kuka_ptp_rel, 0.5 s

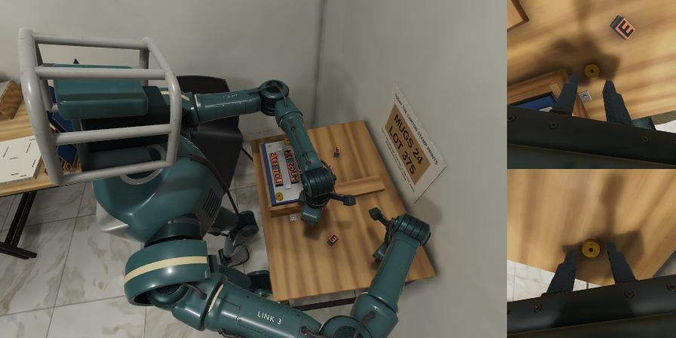R joints 87 36 -103 76 -89 75 -79, 549 -222 30, 0 0 -100, 88 48 1, 42. L joints 83 3 -92 91 83 -88 51, 388 -71 73, 0 0 -100, -61 -80 0, 35. Torso joints 377. Base. Camera 246 -364 856, 0 55 -84, 97 -22 -14

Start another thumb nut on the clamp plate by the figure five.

R: PTP_REL {A1 -0.07, A2 -0.08, A3 0.04, A4 -0.11, A5 0.10, A6 0.02, A7 -0.17}
L: PTP_REL {A1 -3.67, A2 -0.47, A3 -2.76, A4 -1.97, A5 -3.50, A6 2.98, A7 -1.08}
L: GRIP(41.6)
